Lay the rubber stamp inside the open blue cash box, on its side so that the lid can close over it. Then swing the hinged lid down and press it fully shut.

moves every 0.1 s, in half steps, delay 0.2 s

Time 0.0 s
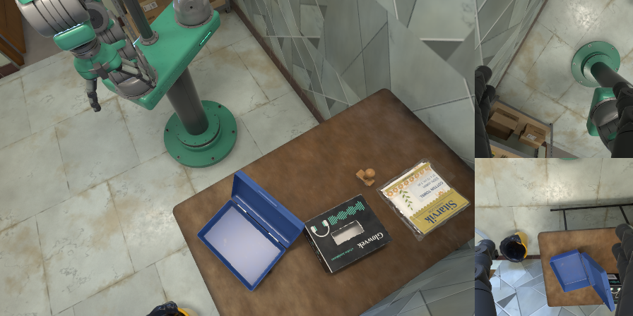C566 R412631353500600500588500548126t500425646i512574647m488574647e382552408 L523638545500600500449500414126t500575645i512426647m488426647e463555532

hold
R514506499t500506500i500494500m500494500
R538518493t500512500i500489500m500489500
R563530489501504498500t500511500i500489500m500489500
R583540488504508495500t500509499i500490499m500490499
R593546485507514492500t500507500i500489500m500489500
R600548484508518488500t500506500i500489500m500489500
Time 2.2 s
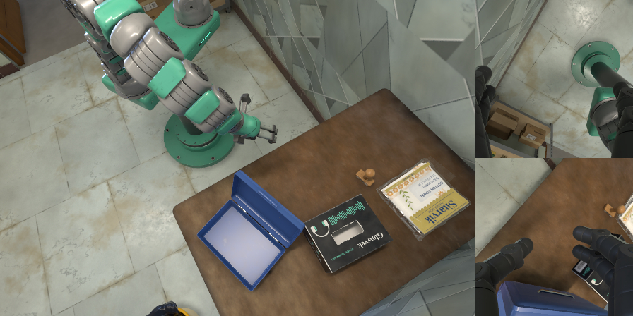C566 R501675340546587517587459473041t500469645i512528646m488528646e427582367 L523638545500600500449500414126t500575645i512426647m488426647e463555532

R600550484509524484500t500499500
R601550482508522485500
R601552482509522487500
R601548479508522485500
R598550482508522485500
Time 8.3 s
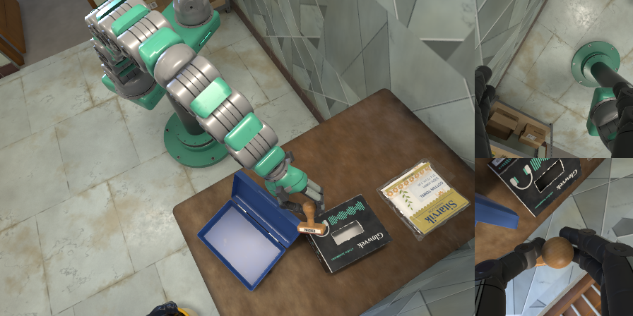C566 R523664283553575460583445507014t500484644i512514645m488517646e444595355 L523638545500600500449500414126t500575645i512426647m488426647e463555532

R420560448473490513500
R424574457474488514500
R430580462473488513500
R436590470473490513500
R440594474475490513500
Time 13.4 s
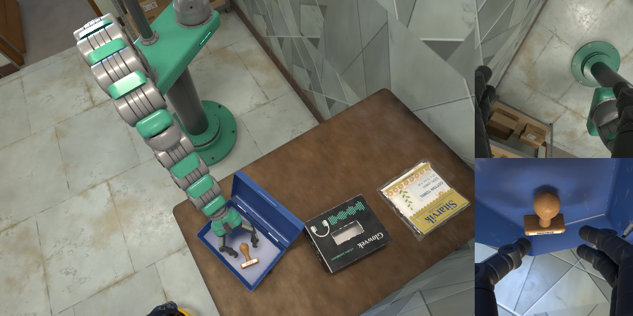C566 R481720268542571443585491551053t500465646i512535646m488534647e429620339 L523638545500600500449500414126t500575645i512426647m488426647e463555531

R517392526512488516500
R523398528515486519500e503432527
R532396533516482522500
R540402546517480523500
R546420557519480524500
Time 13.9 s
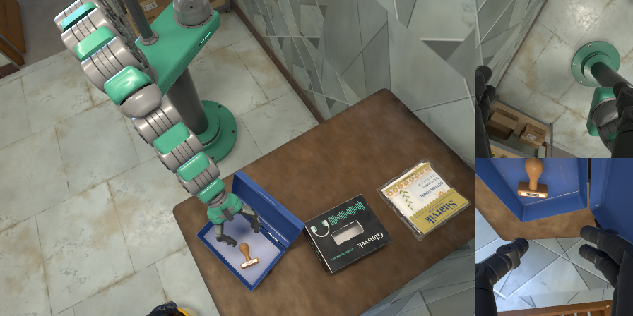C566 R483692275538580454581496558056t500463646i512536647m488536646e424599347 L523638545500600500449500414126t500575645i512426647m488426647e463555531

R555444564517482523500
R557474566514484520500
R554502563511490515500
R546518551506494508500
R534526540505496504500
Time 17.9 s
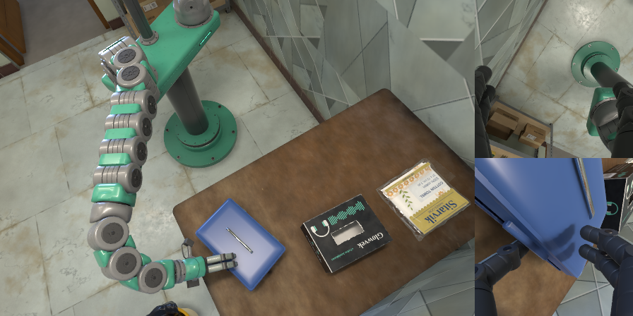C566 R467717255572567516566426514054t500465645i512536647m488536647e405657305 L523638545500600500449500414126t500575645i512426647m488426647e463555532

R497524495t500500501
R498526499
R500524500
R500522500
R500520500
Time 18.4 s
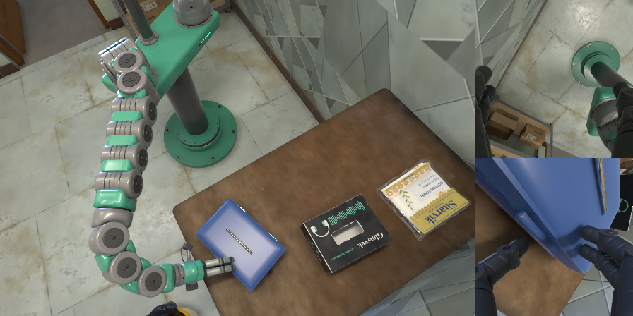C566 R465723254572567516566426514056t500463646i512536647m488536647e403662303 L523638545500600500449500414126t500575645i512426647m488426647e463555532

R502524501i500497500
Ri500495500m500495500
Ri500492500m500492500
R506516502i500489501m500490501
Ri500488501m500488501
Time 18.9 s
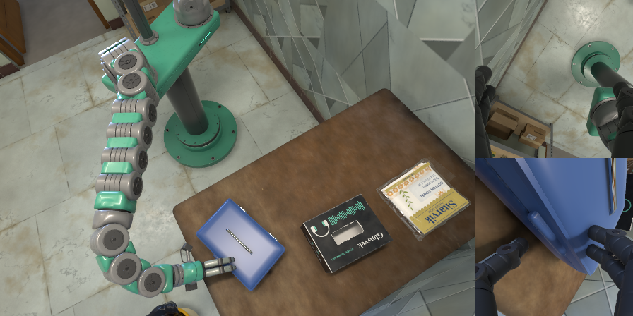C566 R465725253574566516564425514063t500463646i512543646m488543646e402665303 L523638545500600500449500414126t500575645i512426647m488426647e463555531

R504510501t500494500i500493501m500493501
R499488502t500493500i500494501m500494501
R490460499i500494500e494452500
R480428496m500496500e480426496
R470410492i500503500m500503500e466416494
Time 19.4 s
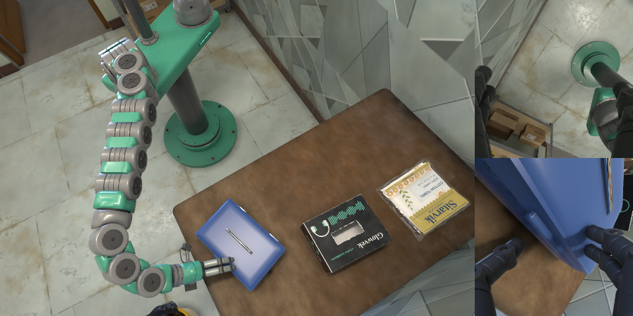C566 R464723253573566516564425514065t500458646i512540647m488540647e402664303 L523638545500600500449500414126t500575645i512426647m488426647e463555532

R468410491i500505500m500505500e463422494 L500500500
R470424495e466442497
R473436495e469454496
R477450496e470464495
R487472497e480478496
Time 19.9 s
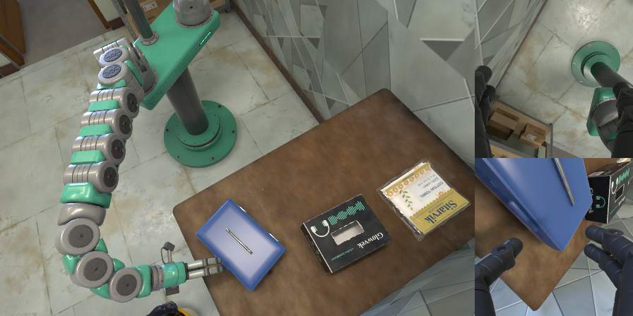C566 R457702252572567516566426515068t500457646i512542647m488542647e395645302 L523638545500600500449500414126t500575645i512426647m488426647e463555532

R496488499e491494498
hold
hold
R500500500
hold
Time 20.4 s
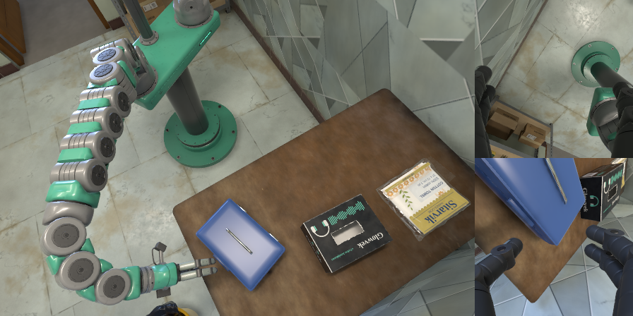C566 R454697251572567516566426514069t500457646i512542647m488543647e391640301 L523638545500600500449500414126t500575645i512426647m488426647e463555532

hold
hold
hold
hold
hold
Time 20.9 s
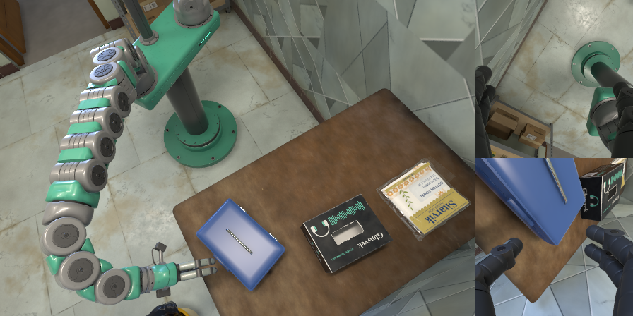C566 R454697251572567516566426514069t500457646i512542647m488543647e390640301 L523638545500600500449500414126t500575645i512426647m488426647e463555531

hold
hold
hold
hold
hold
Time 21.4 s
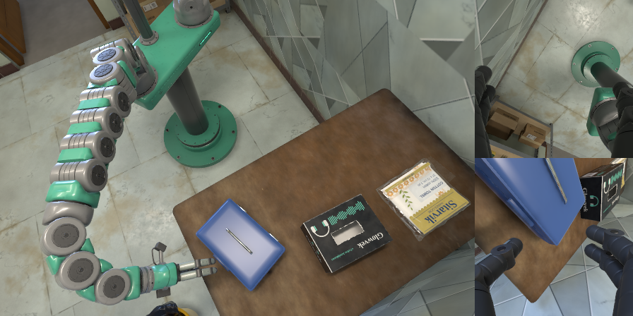C566 R455697251572567516566426514069t500457646i512542647m488543647e391640301 L523638545500600500449500414126t500575645i512426647m488426647e463555531

done
